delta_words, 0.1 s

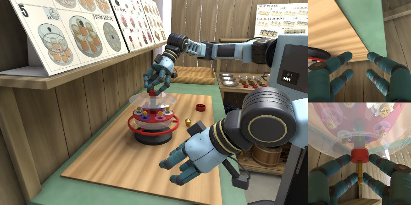R -14 211 693, -49 73 -47, 68 -1 -73, 29, tips 18 -22 131, 19 23 131, -19 8 127, -19 -9 127. L 43 281 339, -54 74 40, -60 0 -80, 24, tips 18 20 131, 19 -20 131, -19 -20 131, -19 21 131. Base. Camera 427, 0 36 93, 100 1 0

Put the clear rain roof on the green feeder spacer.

R right 0 open 16t500492500i500507500m500517503r500484503 L close 1t500500500i500500500m500500500r500500500 B500500500
